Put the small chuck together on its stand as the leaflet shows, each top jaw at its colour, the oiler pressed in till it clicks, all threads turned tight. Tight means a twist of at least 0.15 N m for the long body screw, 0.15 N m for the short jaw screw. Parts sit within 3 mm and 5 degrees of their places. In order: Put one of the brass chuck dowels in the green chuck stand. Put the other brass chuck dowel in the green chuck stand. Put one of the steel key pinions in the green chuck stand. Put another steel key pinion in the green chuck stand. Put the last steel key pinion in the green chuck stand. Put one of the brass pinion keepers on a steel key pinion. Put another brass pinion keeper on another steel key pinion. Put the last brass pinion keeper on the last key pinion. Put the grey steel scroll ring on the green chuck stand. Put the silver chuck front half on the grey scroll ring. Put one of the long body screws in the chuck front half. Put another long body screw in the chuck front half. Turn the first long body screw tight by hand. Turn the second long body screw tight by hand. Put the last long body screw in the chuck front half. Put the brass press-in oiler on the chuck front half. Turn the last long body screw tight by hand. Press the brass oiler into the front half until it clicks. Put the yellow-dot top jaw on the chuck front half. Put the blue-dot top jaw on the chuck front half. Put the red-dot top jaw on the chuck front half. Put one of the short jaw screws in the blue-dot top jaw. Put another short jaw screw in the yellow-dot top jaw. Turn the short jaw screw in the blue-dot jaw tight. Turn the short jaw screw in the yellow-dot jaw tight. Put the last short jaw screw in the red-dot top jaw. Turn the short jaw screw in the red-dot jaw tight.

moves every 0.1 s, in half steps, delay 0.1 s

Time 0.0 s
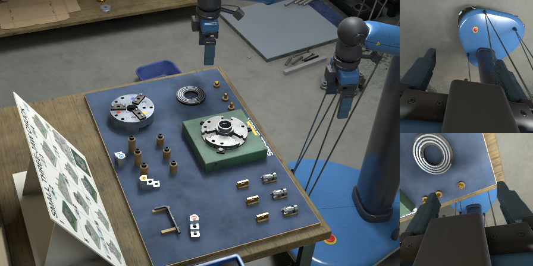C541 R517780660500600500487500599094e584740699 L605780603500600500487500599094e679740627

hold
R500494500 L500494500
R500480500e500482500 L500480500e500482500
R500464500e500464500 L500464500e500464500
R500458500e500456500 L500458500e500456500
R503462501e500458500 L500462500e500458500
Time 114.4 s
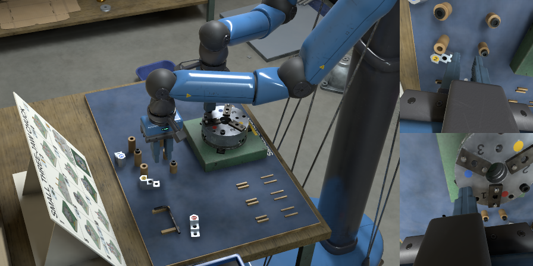C541 R519783599499600499545500410000e566740661 L488792559500600500593500535022e567730565

R502536499502538499500
R502536499502538499500
R502536499499538498500
R502534499499536498500
R502520499501524497500
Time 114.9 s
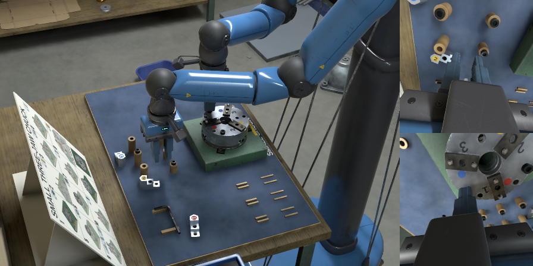C541 R519783599499600500508500400000e566740661 L488792559500600500593500535022e567730565

R502508499
R503506497
R503504497
R503504497498500501500
hold
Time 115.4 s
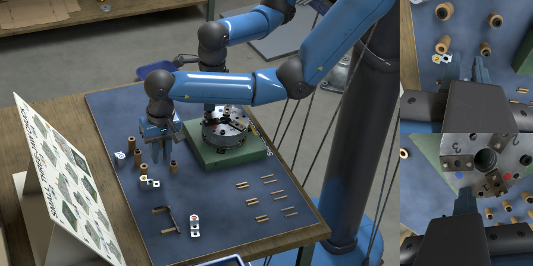C541 R519783599500600501498501400000e566741661 L487792559500600500593500536022e567730565

R502504499500500500520
R502496506
R503490518500502500500 L498500501
R508492549498504501500 L487498510
R513498581500506500500 L471494523
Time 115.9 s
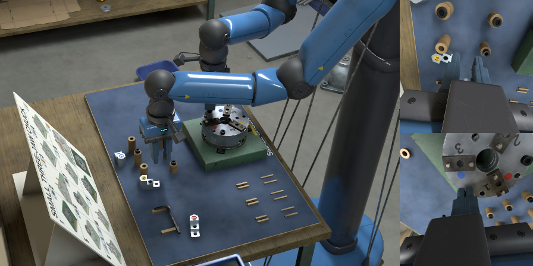C541 R519782601500600500497500400009e567741663 L487792559500600500593500536022e567730565

R516508608500508500500 L448494540
R517516621500508500500 L432498549
R519520625500508500500 L442502542
R518524623500510500500 L462506527
R517540617502510499500 L483504512
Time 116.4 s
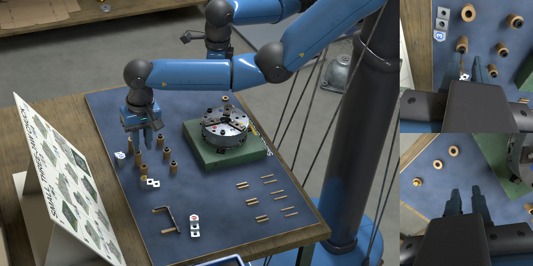C541 R523784627500600499491499400020e585739679 L475791568501600500593500535022e552721568

R518556608503508501500
R515564581
R509564551503502501500
R502540525
hold
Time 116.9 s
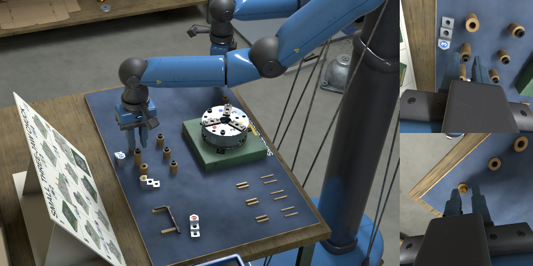C541 R527799655500600500484500401020e603735679 L472792570500600500593500536022e550718569

R498502501
L500500500
L500500500
L501508502
L502516504
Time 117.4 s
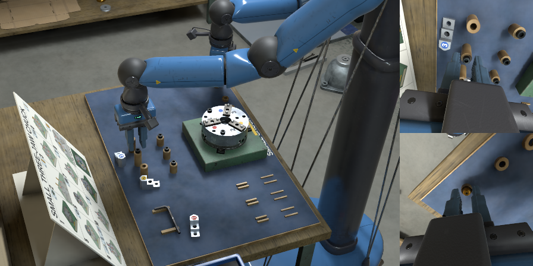C541 R527801656500600500484500401020e603735679 L471792570500600500593500536022e550718569

L501516502
R498500501 L498512501
L500510500
L502506499
L502502499
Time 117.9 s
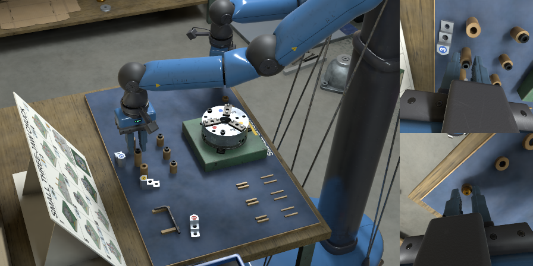C541 R527801656500600500484500401020e603735678 L471795571500600500593500536022e549717569

hold
L500500500
hold
L500500500500500500478
hold
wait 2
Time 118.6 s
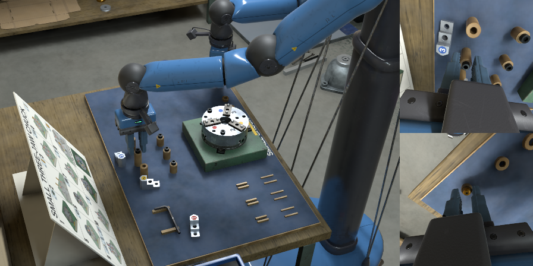C541 R527801656500600500484500401020e603735678 L471796570500600500593500536022e549717569

hold
hold
L498494501
L498464501
L500432500
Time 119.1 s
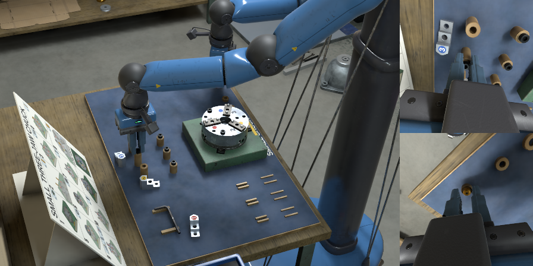C541 R527801656500600500484500401020e603735678 L471795570500600500593500536012e549717569

L502430499
L504444500
L515458504
L529466512
L560466522
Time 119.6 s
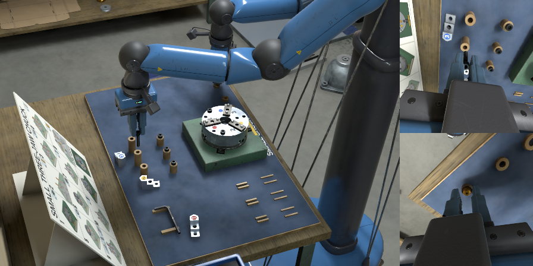C541 R527801656500600500484500401020e603735678 L472780571500600500593500536012e553721569

L590466533500500500500
L611468540
L620470542501502502500
L621482544502502504500
L619496545502500504500
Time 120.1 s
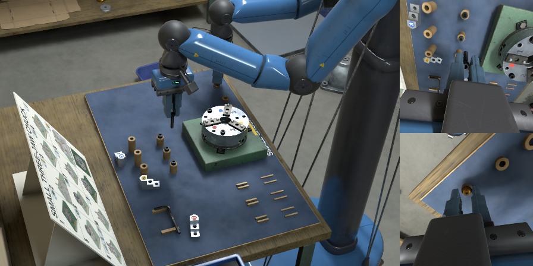C541 R527801656500600500484500401020e603735678 L497770580498600500594502535012e575734572

L617502543502500506500
L616502542504500505500
L613502541503500503500
L606502539503500501500
L579506527501500497500
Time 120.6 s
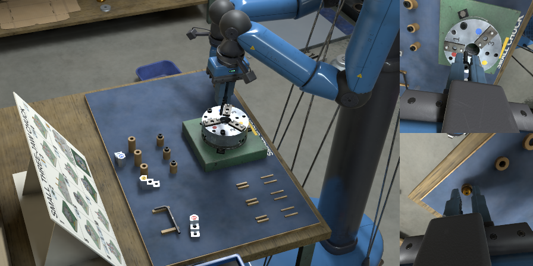C541 R527801656500600500484500401020e603735678 L529770592492600502593507535012e605741570

L548514516499500494500
L521520508499500492500
L505520502499500492500
L500512500
L500504500499500498500
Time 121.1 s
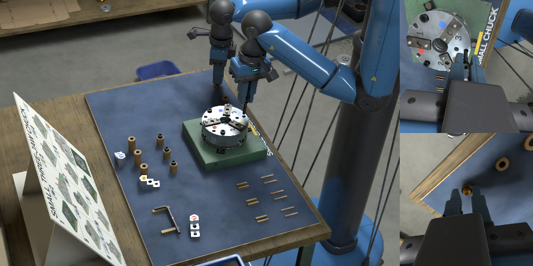C541 R527801656500600500484500401020e603735678 L541773597497600501594502535012e613741567

hold
hold
R502510499
R501518502 L500502500
R501516502
